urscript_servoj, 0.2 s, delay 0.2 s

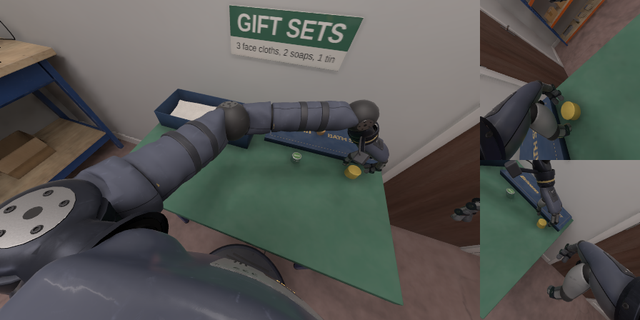R joints 122 105 -103 135 -92 76 -163, 362 -371 155, -6 -1 -100, 96 26 -6, 60, tips 15 9 124, 24 84 126, 6 84 125, -10 41 66, -21 39 60. L joints 78 -5 -81 66 76 -56 -19, 547 -208 49, 17 2 -99, -10 99 0, 51, tips 15 -14 124, 24 -80 125, 6 -79 126, -10 -40 66, -21 -39 60. Torso joints 594. Base. Camera 117 30 495, 53 24 -81, 41 -91 0
servoj([2.1328, 1.8304, -1.8008, 2.3510, -1.6086, 1.3248, -2.8481]) # right
rq_move(96) # right
set_thumb([0.015, 0.009, 0.124]) # right
set_index([0.024, 0.084, 0.126]) # right
set_middle([0.006, 0.084, 0.125]) # right
set_ring([-0.010, 0.041, 0.066]) # right
set_little([-0.021, 0.039, 0.060]) # right
servoj([1.3570, -0.0893, -1.4123, 1.1483, 1.3278, -0.9811, -0.3248]) # left
rq_move(121) # left
set_thumb([0.015, -0.014, 0.124]) # left
set_index([0.024, -0.080, 0.125]) # left
set_middle([0.006, -0.079, 0.126]) # left
set_ring([-0.010, -0.040, 0.066]) # left
set_little([-0.021, -0.039, 0.060]) # left
set_torso([0.594])
set_base([0.000, 0.000, 0.0000])

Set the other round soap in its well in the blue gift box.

servoj([2.1315, 1.8311, -1.8025, 2.3513, -1.6100, 1.3230, -2.8482]) # right
rq_move(94) # right
set_index([0.024, 0.085, 0.125]) # right
set_middle([0.006, 0.085, 0.125]) # right
set_little([-0.021, 0.039, 0.059]) # right
servoj([1.3611, -0.0844, -1.4347, 1.1497, 1.3407, -0.9616, -0.3228]) # left
rq_move(120) # left
set_index([0.024, -0.079, 0.125]) # left
set_middle([0.006, -0.079, 0.125]) # left
set_ring([-0.010, -0.040, 0.065]) # left
set_little([-0.022, -0.039, 0.060]) # left
set_base([0.000, 0.000, -0.0006])
